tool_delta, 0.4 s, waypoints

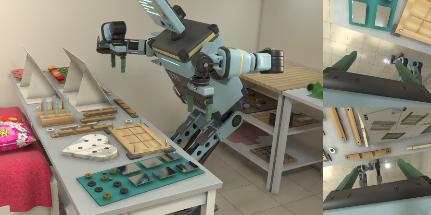R -215 514 2028, 0 100 0, -51 0 86, 110. L 164 550 1466, 0 100 0, -51 0 86, 110. Base. Camera 727, 1 34 94, 100 -3 0

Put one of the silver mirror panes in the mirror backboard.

R500501500 L500501499500500500500 B564541478
